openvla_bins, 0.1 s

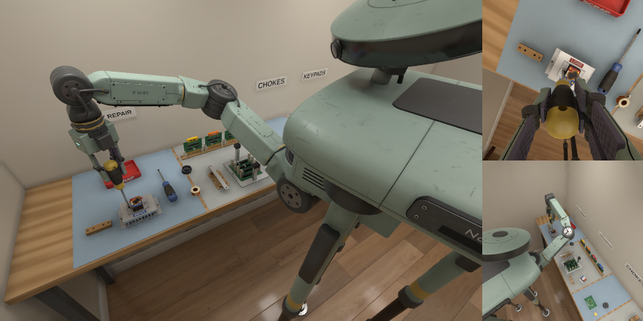R -364 31 626, -2 77 64, 53 -53 66, 31. Base. Camera 637, 3 -77 -64

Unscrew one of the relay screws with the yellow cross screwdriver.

128 128 128 130 93 100 0 128 128 128
